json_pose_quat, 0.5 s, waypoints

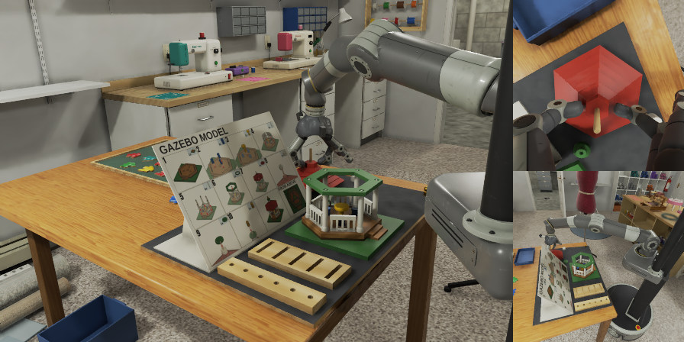R 782 298 71, 13 5 -99, 35 -94 0, 48, tips 0 -37 158, 30 125 157, 0 35 161, -30 125 157. Base. Camera -574 468 527, 94 1 -33, -1 -100 -4
{"arm": {"position": [0.782, 0.298, 0.071], "rotation": [0.011, -0.982, -0.177, -0.067], "gripper": 0.048, "thumb": [0.000, -0.037, 0.158], "index": [0.030, 0.125, 0.157], "middle": [0.000, 0.035, 0.161], "ring": [-0.030, 0.125, 0.157]}, "base": [0.000, 0.000, 0.000]}

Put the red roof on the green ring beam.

{"arm": {"position": [0.782, 0.299, 0.068], "rotation": [0.012, -0.982, -0.177, -0.068], "gripper": 0.039, "thumb": [0.000, -0.033, 0.158], "index": [0.030, 0.124, 0.157], "middle": [0.000, 0.030, 0.161], "ring": [-0.030, 0.124, 0.157]}}
